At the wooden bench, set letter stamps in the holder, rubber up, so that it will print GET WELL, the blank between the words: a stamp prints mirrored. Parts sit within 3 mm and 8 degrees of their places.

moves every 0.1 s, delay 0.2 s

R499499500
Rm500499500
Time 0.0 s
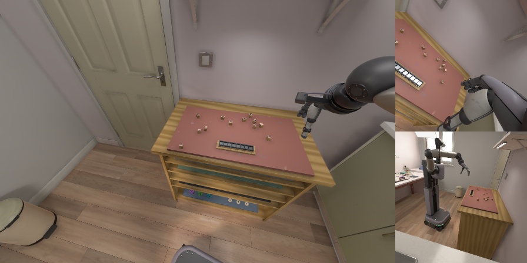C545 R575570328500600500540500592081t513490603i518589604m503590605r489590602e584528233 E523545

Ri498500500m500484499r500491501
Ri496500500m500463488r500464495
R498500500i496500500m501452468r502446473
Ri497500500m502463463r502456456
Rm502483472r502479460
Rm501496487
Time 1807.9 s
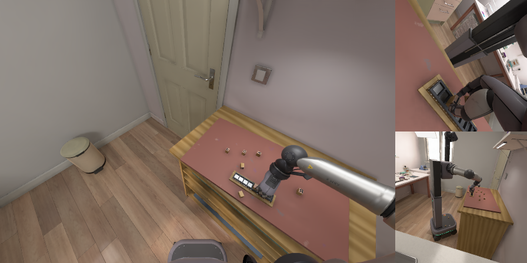C548 R562645301500597523440519422009t513524604i513552605m505538554r492536548e604573249 E500548

R497501501498502494500
R498501500499501495500
R498501500
R499501500500500498500
hold
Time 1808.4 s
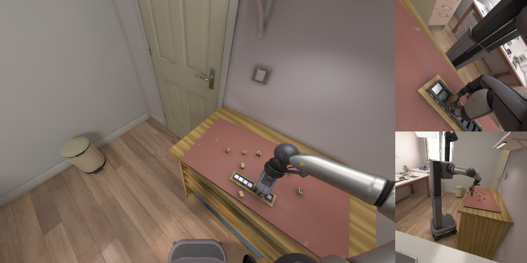C548 R561645301511597520440522423009t513524604i513552605m505538554r492536548e603570254 E500548

R499500500
hold
Rt500507498
hold
R499500500501499500500t500512496i501489497r500500501
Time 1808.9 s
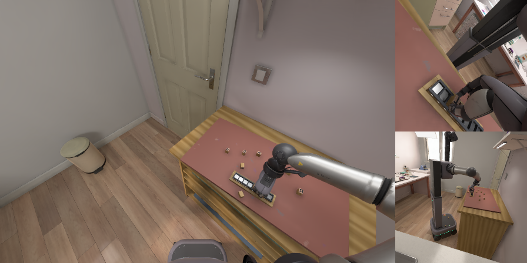C548 R561646301512597520441523423009t513524604i513552605m505538554r492536548e603569255 E500548

R499501499502498500500t502520493i503482493
R499502499502498500500t502521492i503480492r499500500
Rm500500499r500500499
R499501500i504480492
R499501500
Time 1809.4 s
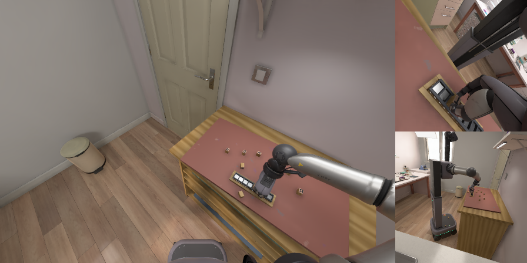C548 R561646301512597522442524422007t513525604i513552605m505538554r491536549e603570255 E500548

Rt502520493
hold
hold
hold
R502501498t500522492i496480491r500501499
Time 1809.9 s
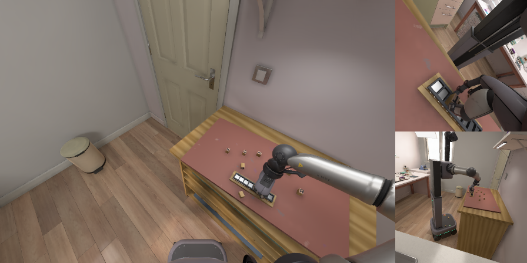C548 R561646301512597522442525423007t516525604i521551605m505538553r492536547e604570255 E500548

hold
R502501498
R500500499t503520493i503483493
Rt504518494i503484494
R500500499t503516495i502486495
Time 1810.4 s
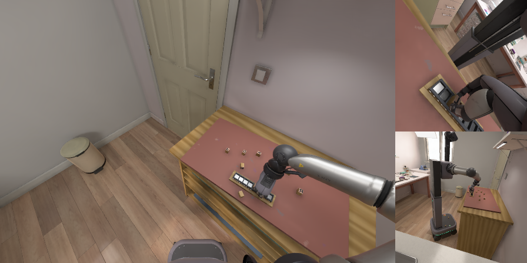C548 R561646301511597522442525422007t513525604i513551605m506538553r492537547e603570255 E500548

Rt503515495i502487495
Ri502487496
Rt503514496i502488496
Rt503515496
Ri502487495
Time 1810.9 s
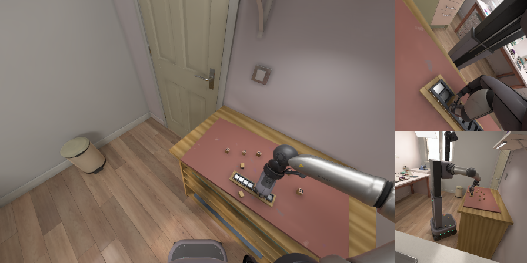C548 R561646301512597522442525422008t513525604i513552605m506538553r492537547e603570254 E500548

R498500500
R498500501499500500500
R498500501498500501500
R499500501498500502500
R499500501t502516495i502488496
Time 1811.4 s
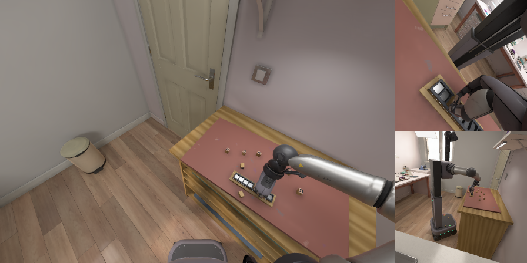C548 R561646301512597522442524422008t513524604i513551605m506538553r492537547e603570254 E500548

hold
hold
hold
R499501500
hold
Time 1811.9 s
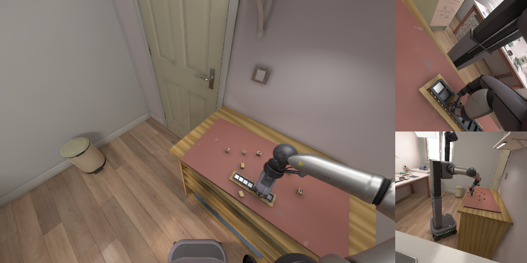C548 R561646301510597520442522422008t513524604i513552605m506538553r492537547e603569255 E500548

hold
R499501500499500500500
R500502501496500502500
R500502502493500504500
R501502503491500506500
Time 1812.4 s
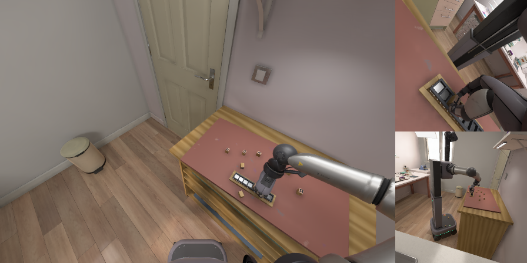C548 R561646301510598520442522422008t513524604i513552605m506538553r492537547e603569256 E500548

R501502503490499507500
R501501503491499507500
R500501502493500505500
R500501501t501517494i502486495
hold
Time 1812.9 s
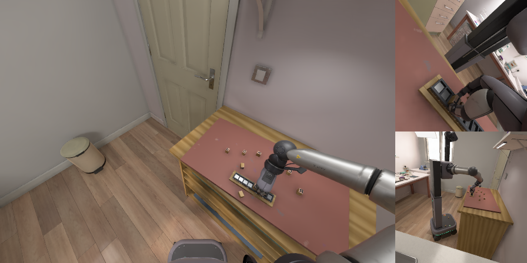C548 R561647302502600508441508419008t513524604i513552605m506538553r492537547e601568261 E500548

hold
hold
R499501500t502518494i503485495
Ri503484494
hold
hold
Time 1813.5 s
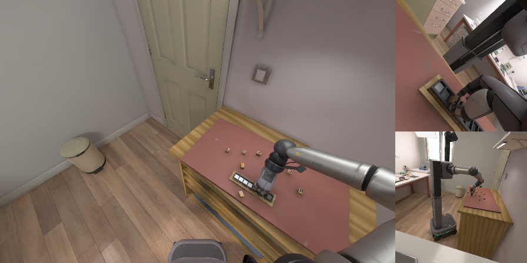C548 R562647302499600505441504420007t513525604i513552605m506538553r492537547e600568262 E500548

hold
Rt501510497i501491497
R499500500t500501500i500499500
Rt500499500i500501500
R499499500t500498500i500503500
Rt500497500i500503500
hold
Ri500502500m500500501r500500501
Ri500502500m500499504r500499504
Ri499502500m500500505
Ri499502500m500500505r500499504
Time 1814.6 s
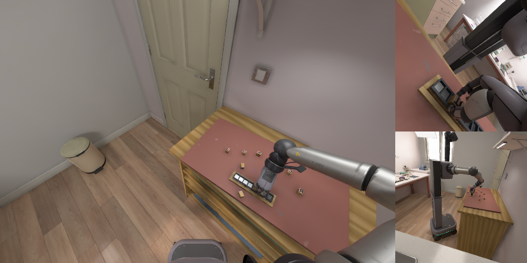C548 R561647302500600505441504420013t513521604i514556605m506538553r492537547e600568262 E500548

Rt499500500m500500505r500499504
Rm500500502r500499504
Rm500500502r500499503
Rm500500502r500499502
hold
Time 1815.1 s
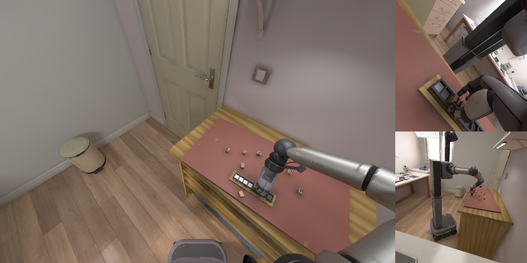C548 R561647302500600505441504420015t513520604i513558605m506537560r492535553e600568262 E500548

Rt500492500i500508500
Rt500484500i500516500
hold
hold
R499498499
R499494499
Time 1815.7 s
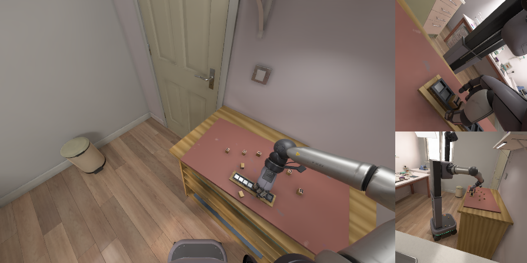C548 R561647302500600505441504420033t512508605i513571605m506537562r492534555e600568262 E500548

R499490501
R499485504
R498483513
R497483527499501500500
R496486542499502500500
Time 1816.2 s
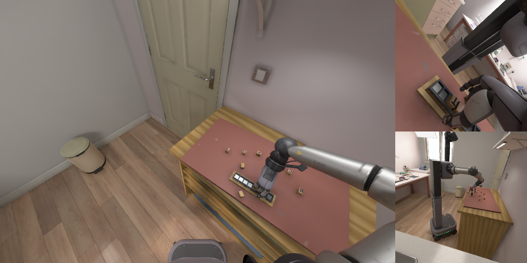C548 R561644302500600505441504420039t512504604i513574605m506537562r492534555e601567261 E500548

R494491555498503500500
R493497564498504500500
R492501570498504499500
R491504570499504499500
R491506567499504500500
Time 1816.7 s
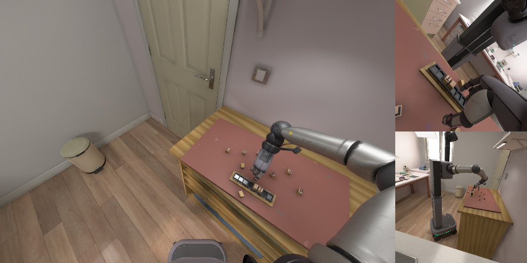C548 R561639320500600502438502421039t512504604i513574605m506537562r492534555e592563276 E500548

R492508558
R494507545500503500500
R495506530
hold
hold
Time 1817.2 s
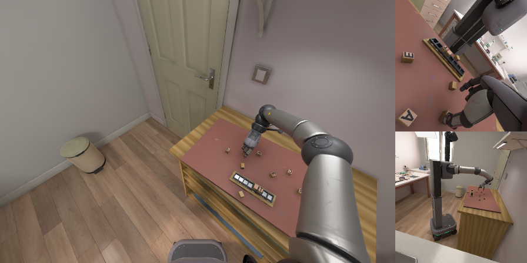C548 R558642346500600500434500425039t512504604i513574605m506537562r492534555e570573297 E500548

R500499501
hold
hold
hold
R499505499500499500500t500504500i500496500
